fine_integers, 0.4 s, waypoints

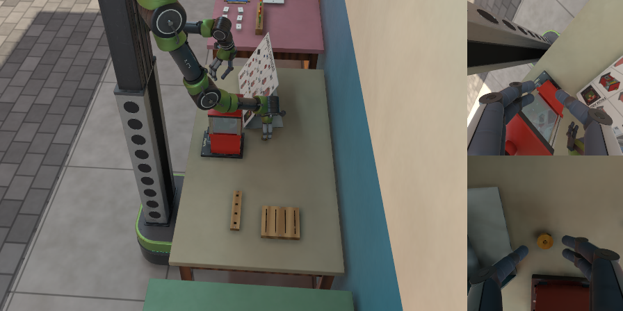R 422 67 50, 0 1 -100, 18 -98 -1, 52, tips 0 -35 146, 12 34 147, -12 34 147. L 198 182 268, -29 -25 -92, 72 58 -39, 32, tips 0 25 145, 12 -24 146, -12 -24 147. Base. Camera 405 -1455 1538, -6 67 -74, 100 9 0
42156,6687,5039,-31212,-2898,37,5242,0,-3522,14565,1151,3426,14664,-1152,3432,14667,19813,18156,26790,-12647,-26465,5401,3178,0,2478,14538,1152,-2410,14635,-1152,-2409,14669,0,0,0

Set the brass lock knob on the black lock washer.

42126,6664,1730,-31308,-2907,-81,5216,0,-3465,14561,1151,3430,14656,-1152,3414,14658,19799,18148,26793,-12646,-26463,5392,3161,0,2449,14492,1151,-2380,14711,-1152,-2420,14663,-16,19,1
